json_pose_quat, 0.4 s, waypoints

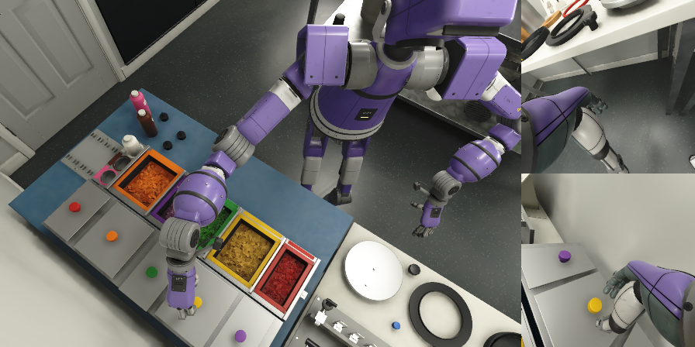R 571 -519 1029, 1 -1 -100, 99 -11 1, 41, tips 15 19 124, 24 75 125, 6 75 125, -10 40 66. L 274 279 750, -25 0 -97, -97 1 25, 96, tips 15 12 123, 21 -106 124, 4 -106 125, -13 -107 122. Base. Camera 649 -369 1894, -45 4 -89, 1 100 3
{"right": {"position": [0.571, -0.519, 1.029], "rotation": [0.006, 0.744, 0.669, 0.003], "gripper": 0.041, "thumb": [0.015, 0.019, 0.124], "index": [0.024, 0.075, 0.125], "middle": [0.006, 0.075, 0.125], "ring": [-0.010, 0.040, 0.066]}, "left": {"position": [0.274, 0.279, 0.750], "rotation": [0.088, 0.700, -0.704, -0.088], "gripper": 0.096, "thumb": [0.015, 0.012, 0.123], "index": [0.021, -0.106, 0.124], "middle": [0.004, -0.106, 0.125], "ring": [-0.013, -0.107, 0.122]}, "base": [0.000, 0.000, 0.000]}

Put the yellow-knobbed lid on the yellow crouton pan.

{"right": {"position": [0.585, -0.514, 1.017], "rotation": [0.003, 0.739, 0.674, 0.000], "thumb": [0.015, 0.019, 0.125]}, "left": {"position": [0.273, 0.279, 0.750], "rotation": [0.089, 0.700, -0.704, -0.087]}}
